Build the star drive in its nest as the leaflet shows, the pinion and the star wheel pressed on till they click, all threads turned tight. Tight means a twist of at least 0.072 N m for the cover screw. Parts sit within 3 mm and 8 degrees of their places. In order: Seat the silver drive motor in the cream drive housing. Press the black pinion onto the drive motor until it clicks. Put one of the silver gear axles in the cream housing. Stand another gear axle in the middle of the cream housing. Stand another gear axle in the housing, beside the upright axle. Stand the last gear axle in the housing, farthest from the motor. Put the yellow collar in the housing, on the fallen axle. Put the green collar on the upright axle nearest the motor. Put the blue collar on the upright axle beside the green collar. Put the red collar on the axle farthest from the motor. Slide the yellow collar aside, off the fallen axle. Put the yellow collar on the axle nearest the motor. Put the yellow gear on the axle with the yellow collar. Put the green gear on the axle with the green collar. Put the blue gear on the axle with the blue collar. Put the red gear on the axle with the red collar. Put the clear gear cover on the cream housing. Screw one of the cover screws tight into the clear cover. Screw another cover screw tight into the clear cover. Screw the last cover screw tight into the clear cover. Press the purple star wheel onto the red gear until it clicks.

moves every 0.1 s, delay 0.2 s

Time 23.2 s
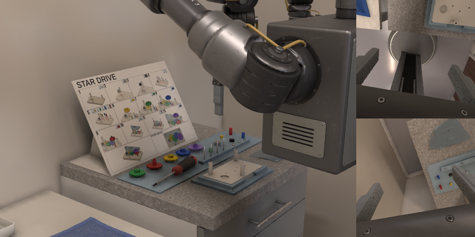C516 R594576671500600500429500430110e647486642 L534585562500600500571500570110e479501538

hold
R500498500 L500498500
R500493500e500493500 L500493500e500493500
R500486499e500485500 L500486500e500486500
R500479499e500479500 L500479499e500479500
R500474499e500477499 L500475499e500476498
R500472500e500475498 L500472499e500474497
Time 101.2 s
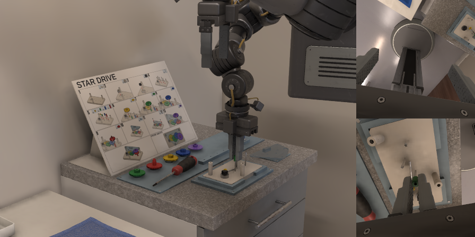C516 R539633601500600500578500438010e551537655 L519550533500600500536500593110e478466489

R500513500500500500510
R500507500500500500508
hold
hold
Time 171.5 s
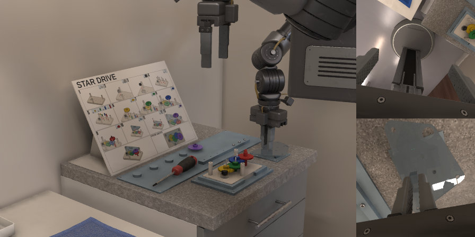C516 R569639646500600500572500430011e606527673 L519550533500600500536500593110e478466489

R465482460500497500500e446501496
R461490456500497499500
R460491455500497499500
R461491455500497500500
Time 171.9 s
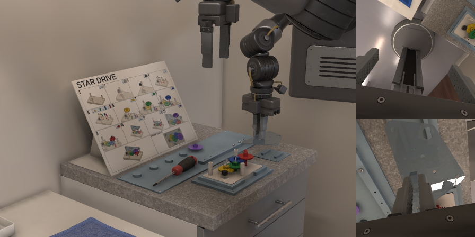C516 R559628635499600500574501433011e594525673 L520550532500600500536500593110e479466489

R463491455500497500500
R465492457e439500472
R468494461500498500500e447498472
R476501472
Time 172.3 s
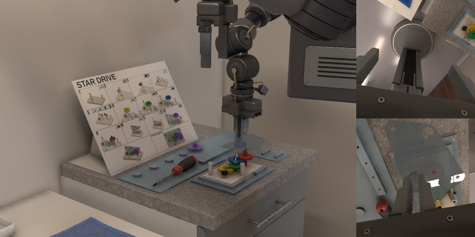C516 R543624617500600500577500436011e566527665 L519550533500600500536500593110e479466489

R486509483499498500500
R495509493
hold
hold
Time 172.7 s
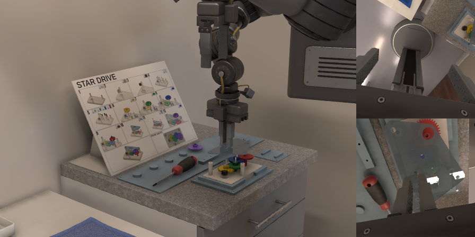C516 R533625604500600500578500438011e550529656 L519550532500600500536500593110e479466489

hold
R500504499
R500508500
R500509500
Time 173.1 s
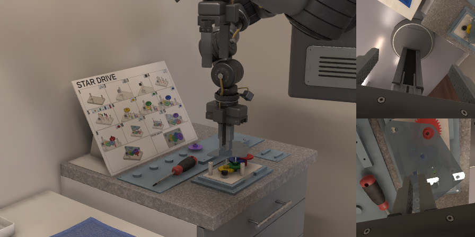C516 R533626604500600500578500438011e550529656 L519550533500600500536500593110e478466489

R500508501
R500508500
R501507500
R500504500
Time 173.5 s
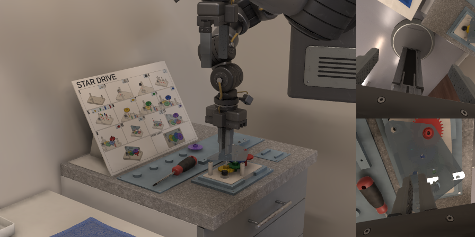C516 R532629604500600500579500438011e550532656 L519550533500600500536500593110e478466489

hold
hold
hold
R500500500500500500510
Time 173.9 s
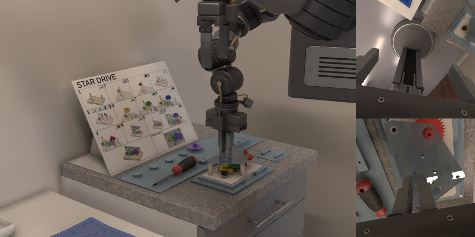C516 R532631604500600500579500438011e550533655 L519550532500600500536500593110e478466489

R500500500500500500508
hold
hold
hold
hold
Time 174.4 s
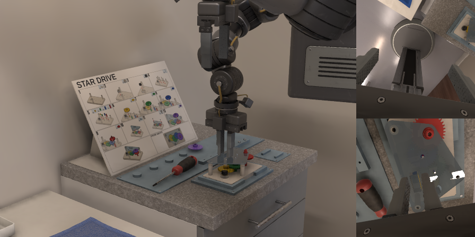C516 R532631604500600500579500438020e550533655 L519550533500600500536500593110e478466489

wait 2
R500491500
R501482502500498500503
R503477515500484500500
R507481531500468500500
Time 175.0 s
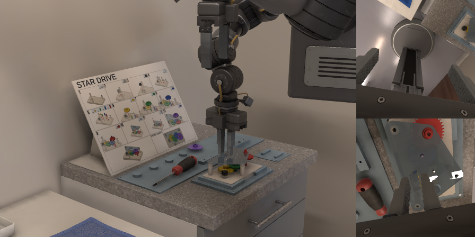C516 R532629605500600500579500438019e550533655 L519550533500600500536500593110e479466489

R510494545500459500500e538482526
R511508553500457500500
R511515557500457500500
R511516557500458500500
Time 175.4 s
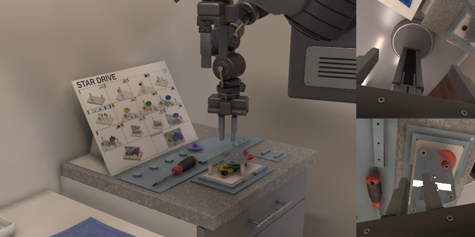C516 R535624618500600500598500478022e560525663 L519550532500600500536500593110e478466489

R511515556500457500500
R512515555500457500500
R511515554501457501500e526497507
R511515549501457501500e519496505
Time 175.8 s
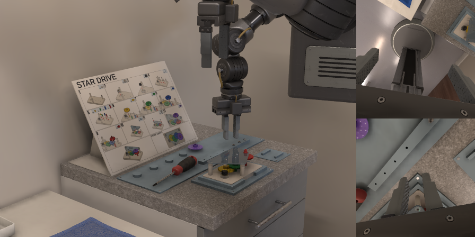C516 R540630641501600500593500537022e578524670 L519550533500600500536500593110e479466489

R506516534500457501500e512504502
R503516519500460500500e506509500
R501511507500474500500
R500504502501489500500
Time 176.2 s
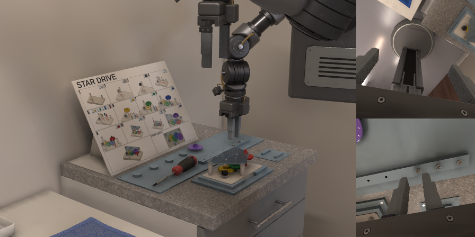C516 R544637659500600499555501583022e586524672 L519550533500600500536500593110e479466488

R500500499
hold
hold
R500503500
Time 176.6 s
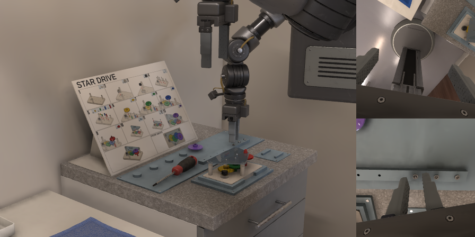C516 R544639660500600500541500591022e586526672 L519550532500600500536500593110e479466489

R499507499
R499509499
R500508500
R501505500
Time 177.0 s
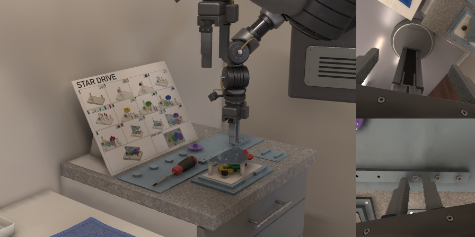C516 R544641659500600500541500591022e585527672 L519550533500600500536500593110e479466489

hold
hold
R500500500500500500478
hold
hold
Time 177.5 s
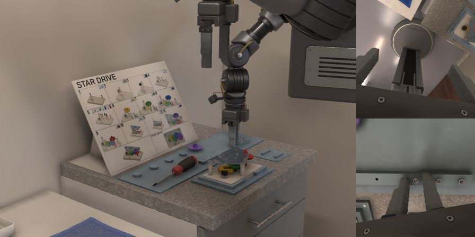C516 R544642659500600500541500591022e585528671 L519550533500600500536500593110e479466489

hold
hold
hold
hold
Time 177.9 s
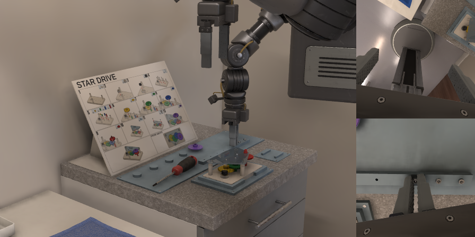C516 R544643659500600500541500591007e585528671 L519550533500600500536500593110e479466489

hold
R500491499500482500500
R499481497500464500500
R496472488500454500500e505487503
R492470475499454500500e497487501
R487477461500454500500
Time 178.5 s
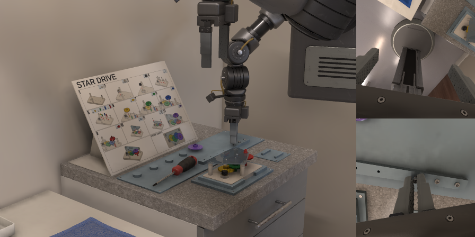C516 R544639659500600501518499598007e585526672 L519550533500600500536500593110e479466489

R483487451500454500500
R481494447500455499500
R480495445500454499500
R481495445500454500500
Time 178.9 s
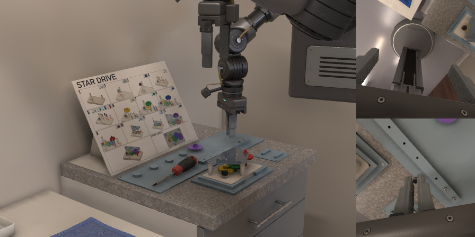C516 R539630645499600500454499589007e579522671 L519550533500600500536500593110e479466489

R482495445499454500500e451501476
R482495446499455500500e449497472
R482495446500454500500e449498468
R483495448500455500500e453500465
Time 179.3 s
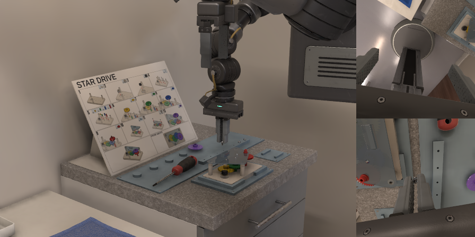C516 R531628623500600500409500542007e560523663 L519550533500600500536500593110e479466489

R483496451500454500500e457498465
R487497463500454500500e467498469
R491497475500457500500
R496498488500473500500
